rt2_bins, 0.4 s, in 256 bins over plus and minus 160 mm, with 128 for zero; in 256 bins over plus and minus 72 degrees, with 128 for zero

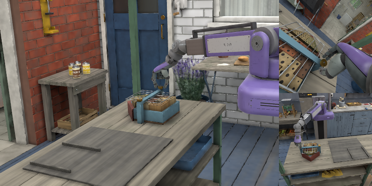R 644 -338 129, -1 -1 -100, 100 -7 -1, 33, tips 15 24 122, 23 71 123, 6 72 123, -9 32 79, -18 32 71. Base. Camera -116 1520 674, 41 -87 -28, -91 -42 -5

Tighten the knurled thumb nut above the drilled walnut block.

0 129 128 128 128 129 209 165 128 128 128 128 128 128 128 128 128 128 128 128 128 128 128 128 128 128
